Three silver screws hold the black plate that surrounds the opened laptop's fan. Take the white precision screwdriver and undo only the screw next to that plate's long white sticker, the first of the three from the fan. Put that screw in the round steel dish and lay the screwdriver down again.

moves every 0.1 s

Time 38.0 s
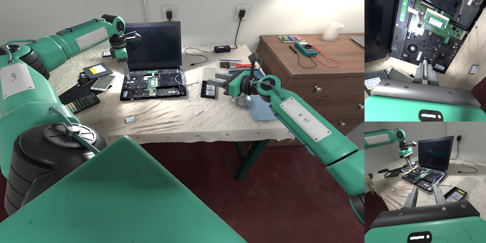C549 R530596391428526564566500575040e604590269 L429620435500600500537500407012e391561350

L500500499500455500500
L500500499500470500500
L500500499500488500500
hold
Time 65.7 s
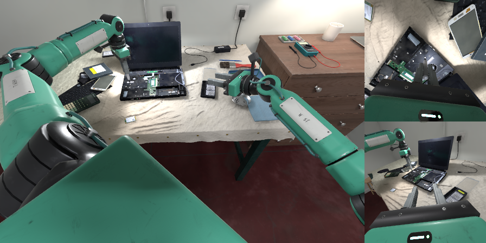C549 R530596391428526564566500575040e604589269 L428620435500600500432500573012e391566349

L500501497499454500500
L501501498499453501500
L501501498499453501500
L501501498499453500500
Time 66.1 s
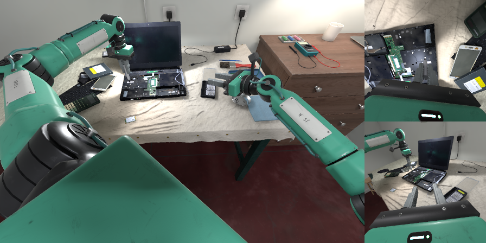C549 R530596391428526564566500575040e604589269 L429620435500600500401500513012e391567349

L501501498499453500500
L501501498499452500500
L500501498499453500500
L500501498499452500500
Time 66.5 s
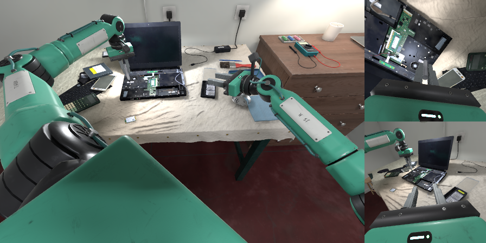C549 R530596391428526564566500575040e604589269 L429620435500600500416501446012e391567349

L500501498499453500500
L501501498499453501500
L501501498499453501500
L500501498499453500500
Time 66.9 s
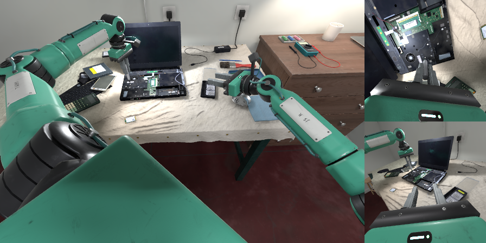C549 R530596391428526564566500575040e604589269 L429620435500600500469500405012e391568349

L500501499499453500500
L500501499499452500500
L500501498499453500500
L500501498499453500500
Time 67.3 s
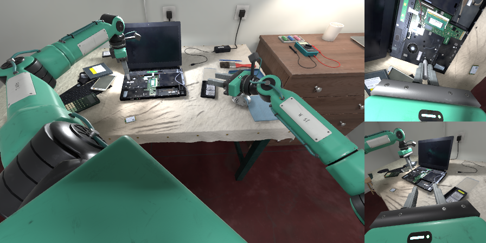C549 R530596391428526564566500575040e604589269 L429620435501600500538500407012e391569349

L500501499499453501500
L500501499499462501500
L500501499499480500500
L500501498500494500500
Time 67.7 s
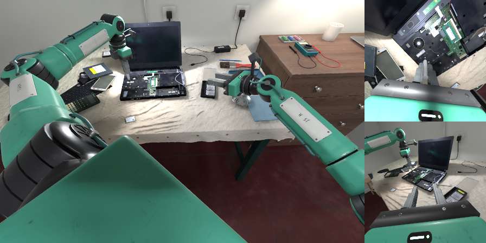C549 R530596391428526564566500575040e604589269 L429620435500600500574500432012e392571350

hold
hold
L500498498
L500495498500505500500
